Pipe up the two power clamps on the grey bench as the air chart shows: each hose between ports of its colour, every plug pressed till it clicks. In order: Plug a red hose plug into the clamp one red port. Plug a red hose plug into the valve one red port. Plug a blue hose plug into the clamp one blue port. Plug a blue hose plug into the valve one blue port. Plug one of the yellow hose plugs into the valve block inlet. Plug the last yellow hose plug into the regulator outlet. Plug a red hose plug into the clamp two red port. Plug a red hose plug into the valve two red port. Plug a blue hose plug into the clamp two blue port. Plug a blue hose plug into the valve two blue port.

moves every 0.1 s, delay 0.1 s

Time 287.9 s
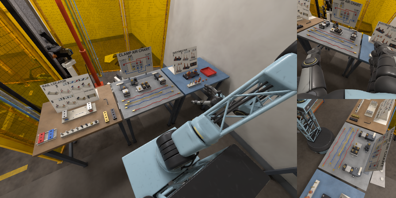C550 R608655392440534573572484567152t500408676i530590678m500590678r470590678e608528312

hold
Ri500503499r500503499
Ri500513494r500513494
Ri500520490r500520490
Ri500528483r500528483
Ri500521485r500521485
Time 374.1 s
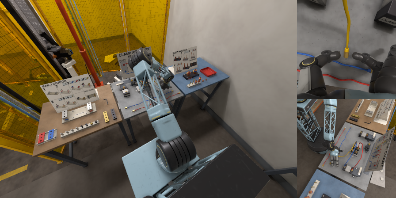C550 R543725469488597520578497563032t500471658i530625657m500526660r470625657e490582392

hold
R499502500
hold
hold
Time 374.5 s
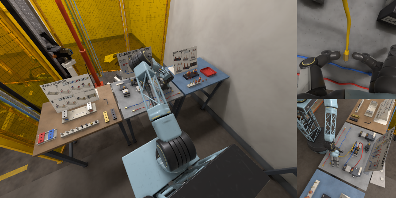C550 R542727470487597520578497563032t500471658i530625657m500526660r470625656e490583393

Rt500502500m500498500
Rt500505500m500495500
Rm500495500
Rt500504500m500495500
Rt500503500m500495500
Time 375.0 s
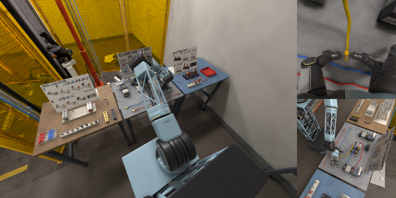C550 R542727470487597520578497563024t500475658i530625657m500522660r470625656e490583393

Rt500503500m500495500
Rt500503500m500495500
Rt500504500m500495500
Rt500504500m500495500
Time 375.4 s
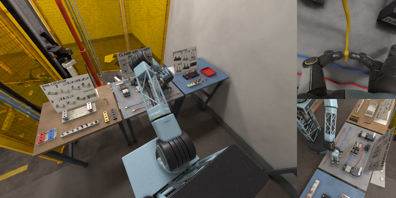C550 R542727470487597520578497563015t500478658i530625657m500517660r470625656e490583393

Rt500503498i500499501m500494497r500498501
Rt500509494i500496504m500484490r500493506
Rt500515490i500493506m500475482r500493506
R500499500t500516489i500491507m500473481r500492506
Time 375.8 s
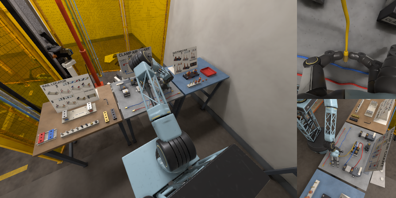C550 R542727470487597520578497563011t500480658i530623659m500514660r470621660e490583393

R500492500t500517490i500491507m500472481r500492506
R500485500i500494504m500472482r500492506
R500482499i500497502r500492505
R500484500r500492505
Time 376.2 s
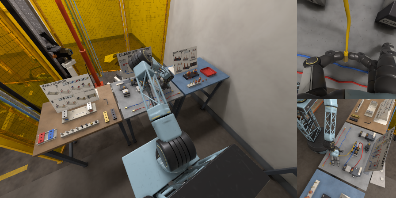C550 R542723470487597520578497563009t500481657i530608671m500513659r470612667e489580391

R501489501r500492505
Ri500502498r500492505
Rr500492504
Rr500493503
